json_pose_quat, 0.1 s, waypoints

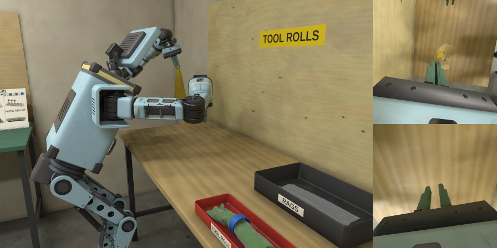R 531 -174 143, 7 8 -99, 100 4 8, 20. L 551 165 413, 21 -35 -91, -94 18 -29, 2. Base. Camera -194 -1521 501, 41 88 -24, 90 -43 -2
{"right": {"position": [0.531, -0.174, 0.143], "rotation": [0.001, -0.690, -0.721, -0.055], "gripper": 0.020}, "left": {"position": [0.551, 0.165, 0.413], "rotation": [0.027, 0.607, -0.766, 0.209], "gripper": 0.002}, "base": [0.000, 0.000, 0.000]}

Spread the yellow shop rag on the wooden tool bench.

{"right": {"position": [0.531, -0.173, 0.143]}, "left": {"position": [0.551, 0.165, 0.412], "rotation": [0.023, 0.605, -0.768, 0.208], "gripper": 0.001}, "base": [0.000, 0.000, -0.001]}
